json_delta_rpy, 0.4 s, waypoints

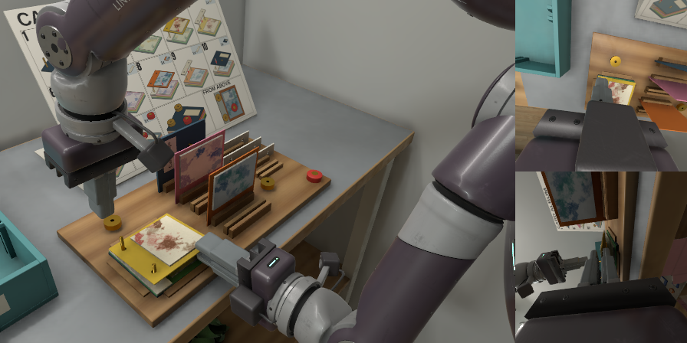R 471 145 46, 98 -17 -8, -10 -6 -99, 9. L 601 197 99, 14 -2 -99, -20 -98 -1, 0. Base. Camera 252 455 450, 37 -72 -59, -87 -50 7

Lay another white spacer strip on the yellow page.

{"right": {"position": {"x": -34.7, "y": -36.0, "z": 76.5}, "rotation": {"roll": -15.4, "pitch": -2.7, "yaw": 18.0}, "grip": 0.24}, "left": {"position": {"x": -0.1, "y": -0.1, "z": 0.1}}, "base": {"forward": -0.1, "left": 0.0, "turn_left": 0.0}}
